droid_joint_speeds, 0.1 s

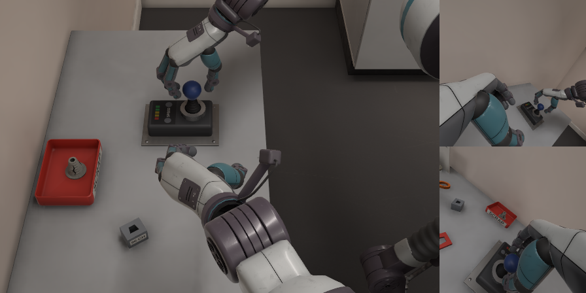R joints -4 83 24 137 -128 64 -128, 538 -389 129, 0 0 -100, 100 -1 0, 52, tips 21 22 153, 30 94 154, 5 94 154. L joints 114 56 -84 127 96 -35 57, 553 -36 305, -38 -66 -64, -87 50 1, 60, tips 22 -18 153, 30 -98 154, 6 -98 154. Torso joints 437. Camera 639 527 1050, -11 -62 -78, -98 18 0

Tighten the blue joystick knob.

[0.00, 0.00, 0.00, 0.01, -0.01, 0.00, 0.01, 0.62, 0.000, 0.030, 0.000, 0.000, -0.046, 0.000, 0.000, -0.030, 0.000, 0.01, -0.01, 0.00, 0.00, -0.02, 0.00, 0.02, 0.49, 0.000, 0.000, 0.000, 0.000, 0.000, 0.000, 0.000, 0.000, 0.000, 0.000]
